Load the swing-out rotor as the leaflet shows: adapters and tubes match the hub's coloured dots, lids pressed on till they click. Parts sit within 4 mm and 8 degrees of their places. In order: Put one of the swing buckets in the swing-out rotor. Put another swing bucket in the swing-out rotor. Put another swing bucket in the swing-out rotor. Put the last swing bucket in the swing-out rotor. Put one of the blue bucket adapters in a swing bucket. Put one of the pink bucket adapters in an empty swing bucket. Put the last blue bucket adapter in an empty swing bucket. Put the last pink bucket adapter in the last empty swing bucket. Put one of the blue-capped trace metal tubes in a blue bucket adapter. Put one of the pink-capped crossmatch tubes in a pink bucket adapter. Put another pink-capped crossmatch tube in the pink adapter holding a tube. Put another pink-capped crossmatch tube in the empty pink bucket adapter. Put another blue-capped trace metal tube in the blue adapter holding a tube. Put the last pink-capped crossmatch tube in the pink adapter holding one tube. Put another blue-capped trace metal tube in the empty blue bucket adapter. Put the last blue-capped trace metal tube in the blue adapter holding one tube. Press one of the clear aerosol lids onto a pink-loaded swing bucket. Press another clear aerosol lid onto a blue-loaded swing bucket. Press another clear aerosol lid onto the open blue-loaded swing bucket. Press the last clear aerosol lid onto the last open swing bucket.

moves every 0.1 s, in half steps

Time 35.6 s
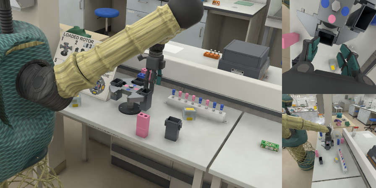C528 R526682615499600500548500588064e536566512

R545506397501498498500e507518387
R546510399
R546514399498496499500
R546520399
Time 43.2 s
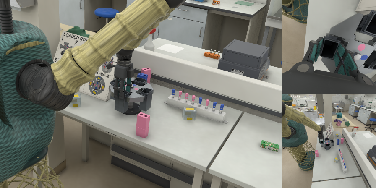C528 R489691608500600500551500586045e525554525

R500500500500500500509
hold
hold
R497498501
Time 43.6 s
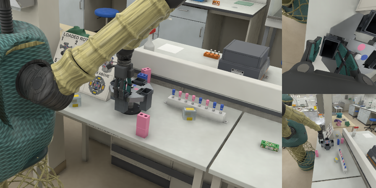C528 R489691608500600500551500586054e525554525

hold
hold
R500500500
hold
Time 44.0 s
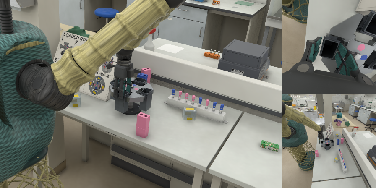C528 R489691608500600500551500586054e525554525

R500496500
R500480500
R501464503
R504460514
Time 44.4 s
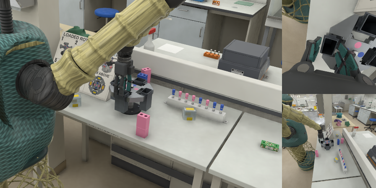C528 R489686609500600500551500586054e524553522

R512466532500500500496
R523478561500498500500
R533488583
R537496597e503518568
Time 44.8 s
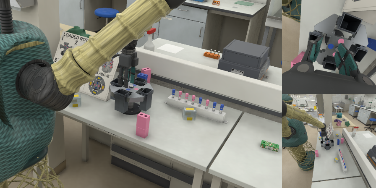C528 R495681623500600500550500587050e525555527

R539500601e501520574
R538500602501498498500e503526575
R538500602e504530574
R539500601501498498500e502530570
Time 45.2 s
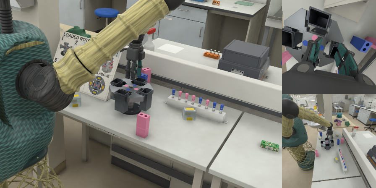C528 R501681642500600499549501587050e526560542

R538500595e499530566
R532500585503498499500e499528559
R530502577e497528554
R532504578501498498500e495530557
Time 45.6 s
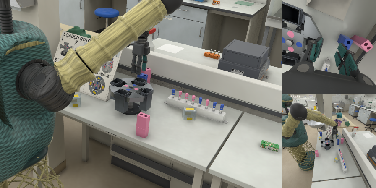C528 R508681661500600500548501588050e525567556

R532508581e495536562
R527516573e495536557
R521526556e497534546
R513528533e498526531
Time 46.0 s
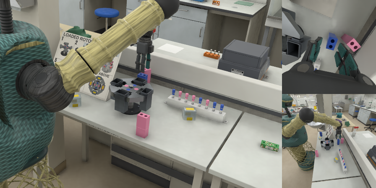C528 R514685676500600499547501588050e524575568

R506524517e501518519
R501514505e501508507
R502504501
hold
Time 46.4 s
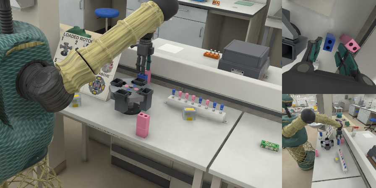C528 R515688678500600500547500588050e524577571

hold
hold
R500512500
R500526500
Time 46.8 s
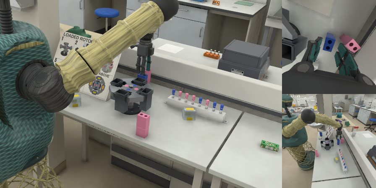C528 R515690678500600500547500588050e524577571

R500534500
R500532500
R498522499
R498514499
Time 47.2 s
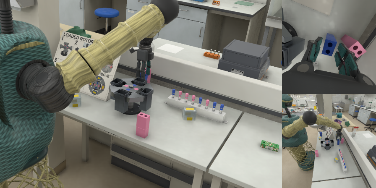C528 R515696678500600500548500588050e525581572

hold
hold
R500500500500500500475
hold
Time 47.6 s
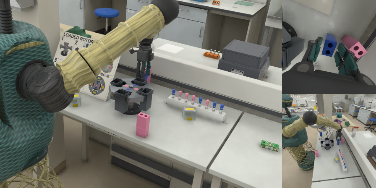C528 R515696678500600500548500588042e525581573

hold
hold
hold
hold
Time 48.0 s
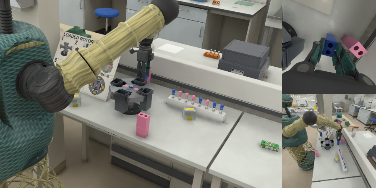C528 R515696678500600500548500588032e525581573

R498482499500500500490
R498462499
R498436492e493464475
R497420482e493454464
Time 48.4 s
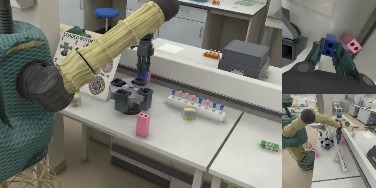C528 R515687677500600500547500588032e525577570

R495410469e494448450
R495410460500502500500e494448441
R494410453e494450437
R492412449e495454435
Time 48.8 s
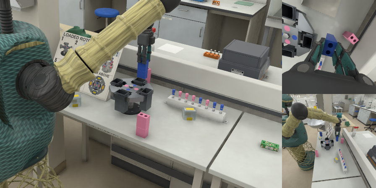C528 R514668668500600501548499588032e524566558

R491422447499502502500e496458434
R491438442
R492462438
R490484437498502499500
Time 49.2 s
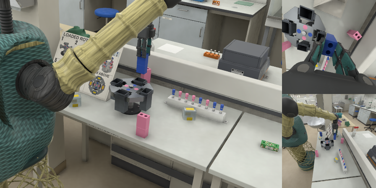C528 R512657657500600501549499587032e524558543

R492498442
R493504452499502502500
R495512469499502502500
R498514483
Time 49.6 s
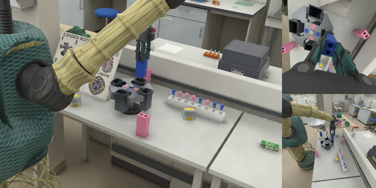C528 R511658646500600500550500586032e525557535

hold
R498502499
hold
hold
